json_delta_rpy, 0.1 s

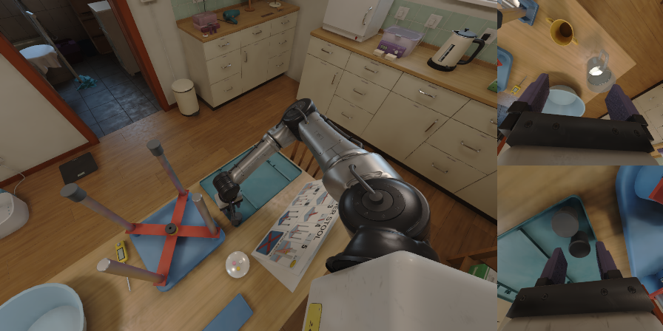R 381 -336 64, 0 0 -100, 65 76 0, 50. L 360 330 310, 0 0 -100, 0 100 0, 94. Base. Camera 188 -67 808, 22 -54 -81, -92 -38 0

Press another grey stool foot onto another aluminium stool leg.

{"right": {"position": {"x": -0.5, "y": -0.1, "z": -3.6}}}
